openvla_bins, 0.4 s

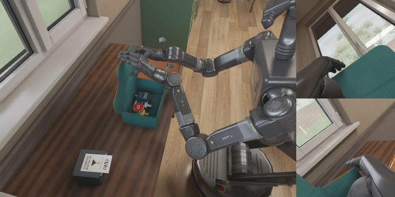R -78 -217 1131, -89 45 6, -30 -69 66, 96, tips 15 -12 123, 21 106 124, 4 106 126, -13 107 122, -28 101 104. L -97 -157 945, -93 2 38, 28 70 65, 96, tips 15 12 123, 21 -106 124, 4 -106 125, -13 -107 122, -28 -104 102. Base. Camera 1590, -2 -69 -73

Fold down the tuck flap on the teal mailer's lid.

128 128 128 128 128 128 255 128 128 128 128 128 128 128 128 128 128 128 128 128 128 128 145 141 135 128 128 128 255 128 128 128 128 128 128 128 128 128 128 128 128 128 128 128 128 128 128
